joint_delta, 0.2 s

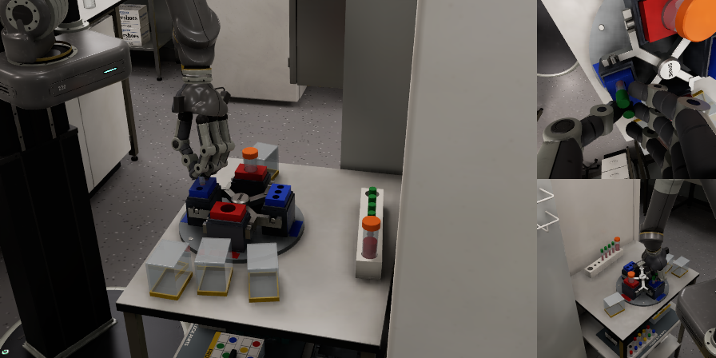R joints -38 27 -13 137 -44 21 54, 435 90 975, 18 -24 -95, 98 10 16, 11, tips 0 -16 175, 30 11 176, 0 18 178, -30 11 176. Torso joints 886. Base. Camera 1343 -735 1637, -57 65 -50, 76 65 -2

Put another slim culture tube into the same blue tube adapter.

R500499500500500501499502t500498500i500502500m500502500r500502500 B500500500
